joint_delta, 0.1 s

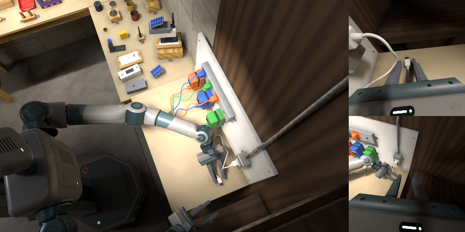R joints 85 74 -55 125 -105 77 40, 614 -376 317, 75 16 -64, 21 -98 0, 39. L joints 69 -8 -63 41 -84 56 -56, 745 -270 20, 4 -80 -60, -100 -5 0, 38. Torso joints 692. Base. Camera 522 -335 1278, 10 34 -93, 93 -37 -3

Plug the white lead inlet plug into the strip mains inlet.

L500502498504497498501462 B500500500
